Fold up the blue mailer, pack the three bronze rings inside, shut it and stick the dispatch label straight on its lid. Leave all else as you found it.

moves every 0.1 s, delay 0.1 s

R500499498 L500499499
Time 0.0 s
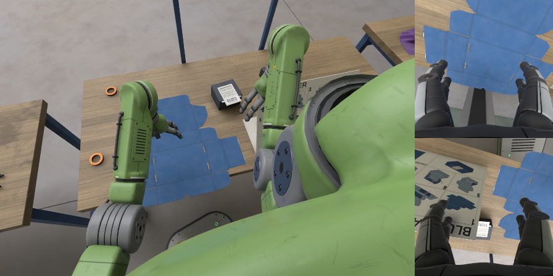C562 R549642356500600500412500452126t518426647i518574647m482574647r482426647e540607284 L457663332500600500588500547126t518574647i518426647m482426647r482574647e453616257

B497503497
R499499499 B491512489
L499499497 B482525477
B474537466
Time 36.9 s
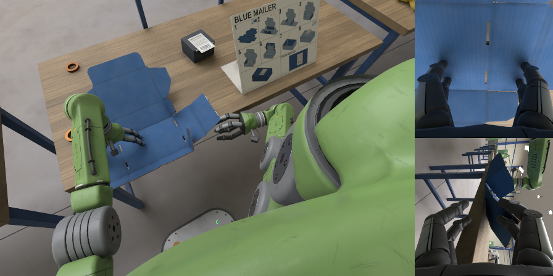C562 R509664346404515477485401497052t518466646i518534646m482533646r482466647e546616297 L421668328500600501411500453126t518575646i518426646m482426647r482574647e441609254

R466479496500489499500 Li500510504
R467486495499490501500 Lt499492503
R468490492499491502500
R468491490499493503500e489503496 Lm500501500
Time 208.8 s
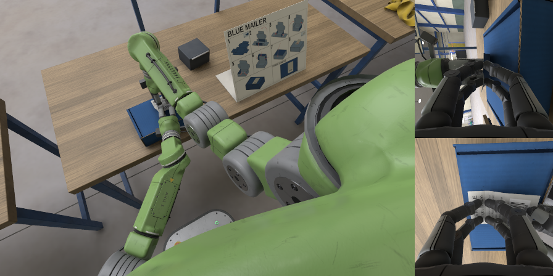C562 R454662379499600501550501413003t518490646i518509646m482509646r482492646e501610317 L462656363478529593507596472000t519505646i518493647m482495646r482507647e454634231

Ri500501501 L501499500
Rm500501501r500497501
Rt500499501 Lm500507497r500490495
Rm500502501
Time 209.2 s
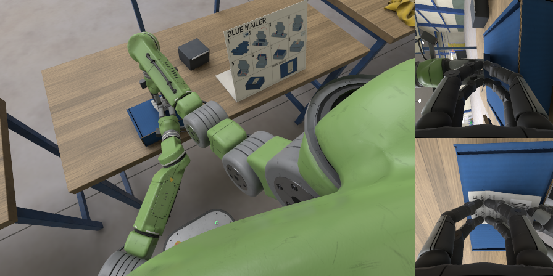C562 R454662379499600501550501413003t518491646i518509646m482509646r482492646e500610318 L462656363478529593507596472000t519505646i518493647m482495646r482508646e454635231

Ri500502501r500496501 Lt500496498i500507497m500504498r500494498
Rr500496502 Lt500499500i500501500m500501500r500499500
Rt500498502 Lt500501500i500499500m500499500r500501500
Lt500502500i500499500m500499500r500502500
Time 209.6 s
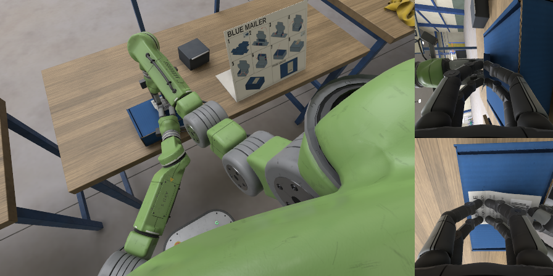C562 R454662379500600501550501413003t518491646i518509646m482510646r482491646e500610318 L462656363478529593507596472000t519505647i518493647m482494647r482508646e454634231

Lt500502500i500498500m500498500r500502500
Rr500496502 Lt500503500i500497500m500497500r500503500
Lt500509500i500493500m500492500r500508500
Rt500497501 Lt500516500i500488500m500487500r500515500
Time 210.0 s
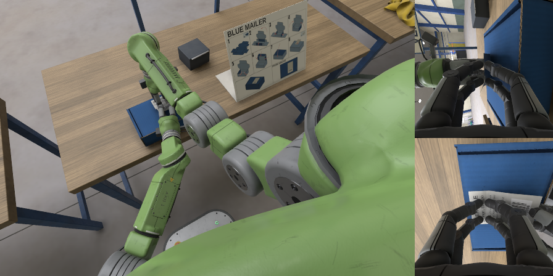C562 R454662379499600502550502413003t518491646i518510647m482510646r482491646e500610318 L462656363478529593507596472003t519508647i518490647m482492647r482510646e454635231

Rt500496501r500495502 Lt500516500r500517500
Lt500513499m500492500r500515500
Ri500502501m500502501 Lm500494501r500512500
Rt500496502r500495502 Lt500505499i500502499m500497501r500507500
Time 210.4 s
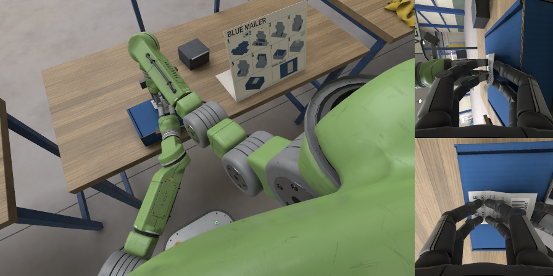C562 R454662379499600501550502413003t518491646i518510646m482510646r482491646e500610318 L463655363478529593507596472031t518526646i518479647m482483646r482523646e454634232

R502508497499500499500 Lt500498500i500504499m500499501r500500501
Lt500496501r500499501
Rr500495502
Lm500501500r500501500
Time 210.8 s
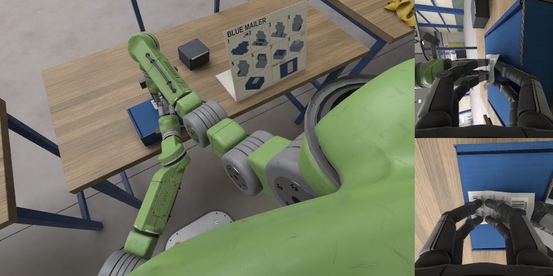C562 R454662379500600501550501413003t518491646i518510647m482509647r482490646e500610318 L463656363478530593507596471028t518526646i518482646m482483646r482522646e454634232

Rt500496502 Lr500501500
Rr500495502 L500501498
L501499491t500499500i500501500r500500499
Rm500503501 L503496483m500501500r500499500
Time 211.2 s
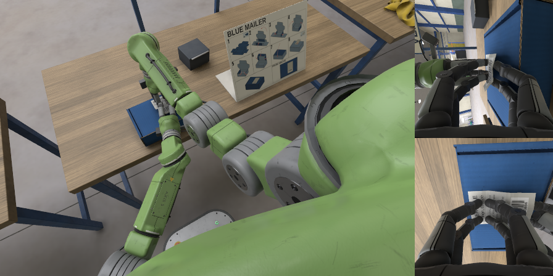C562 R454662379500600502550502413003t518491647i518510647m482510647r482490646e500610318 L463656363478530593507596471025t518524647i518483646m482484646r482521646e453634232

Rt500495502i500502501r500494502 L506493473i500502500
L506492473t500497500i500496501m500495501r500500501
L503496484t500498500i500495500r500501500
hold
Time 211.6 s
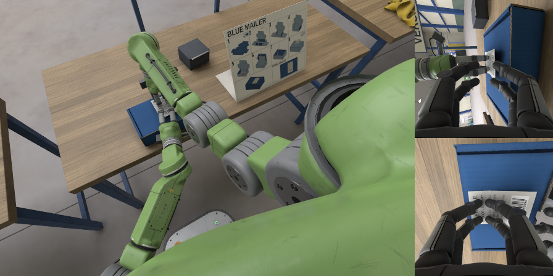C562 R454662379500600502550501413004t518490647i518510647m482510647r482490646e500610318 L464653354478529593507596471023t518523647i518483647m482484646r482520647e451634224

L500500501i500498500m500498500
hold
hold
R500500500500500500500r500496502
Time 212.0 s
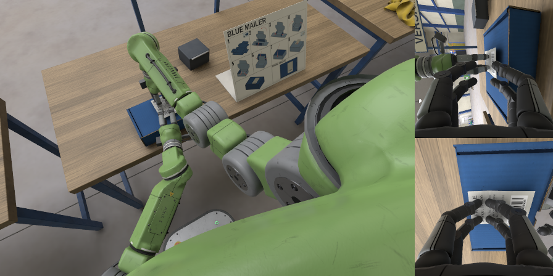C562 R454662379500600501550501413005t518490647i518510647m482511647r482489646e500610318 L465653353478529593507596472026t518521647i518479647m482479647r482521646e451634223

hold
Ri500501500m500501500
Ri500499499m500499499
Rm500498499r500498501
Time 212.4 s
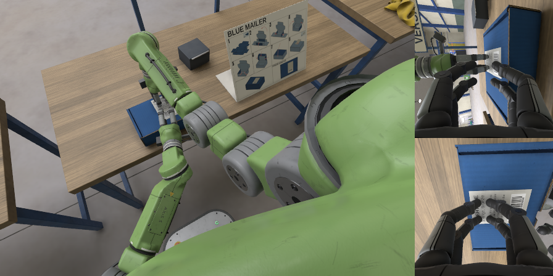C562 R454662379500600502550502413007t518488647i518512647m482512647r482488647e501610317 L465653353478529593507596472027t518521647i518479647m482479647r482521646e451634222

R502501498t500498500 L502500494
R503500497498500500500t500499500i500499500 L506500486
R504498496r500499501 L508501477
R505493494499500499500t500502499r500501500 L509500472
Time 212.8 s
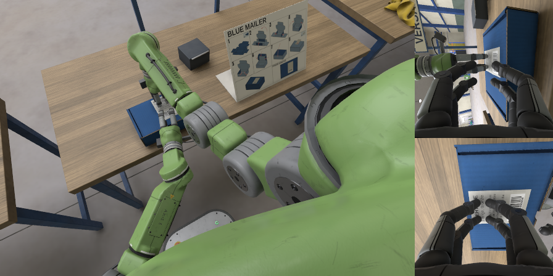C562 R454662379499600501550501413008t518487648i518511647m482510646r482487648e501610317 L466653350478529593507596472027t518521647i518479647m482479647r482521646e450634220

R508491488t500503499 L507500472
R512494479r500503499 L505499478
R512502478 L503500486
R508511486r500502499
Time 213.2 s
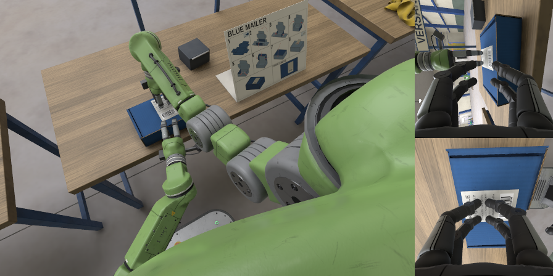C562 R458660373500600500550500413005t518489647i518510647m482510646r482488648e505613312 L469653339478529593507596472026t518521647i518479647m482479647r482521646e446634212

R504515495
R501514499
R501511499
R501511498
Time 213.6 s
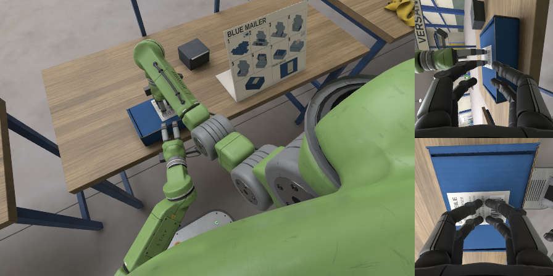C562 R459663371500600501550501413003t518491646i518510646m482510646r482491646e505615311 L468653339478529593507596472026t518521647i518479647m482479647r482521646e446634213

R501508498
R501501498r500498501
R502495497t500498501m500500501
R503490495
